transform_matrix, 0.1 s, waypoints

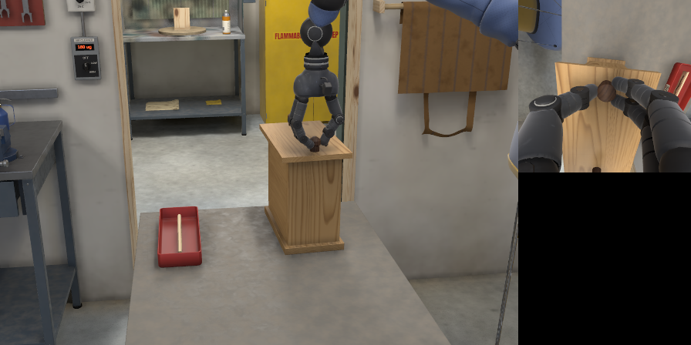R 655 -98 305, -2 2 -100, 96 29 -1, 19, tips 0 -21 176, 15 20 178, -15 21 178. Base. Camera 668 1509 797, 8 -94 -34, -100 -8 -1
matrix: -0.289 0.957 -0.017 0.655 0.957 0.290 0.017 -0.098 0.021 -0.011 -1.000 0.305; gripper: 0.019; thumb: 0.000 -0.021 0.176; index: 0.015 0.020 0.178; middle: -0.015 0.021 0.178
base: 0.000 0.000 0.000

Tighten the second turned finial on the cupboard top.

matrix: -0.298 0.954 -0.017 0.655 0.954 0.298 0.015 -0.098 0.019 -0.012 -1.000 0.304; gripper: 0.005; thumb: 0.000 -0.012 0.173; index: 0.015 0.013 0.175; middle: -0.015 0.014 0.176
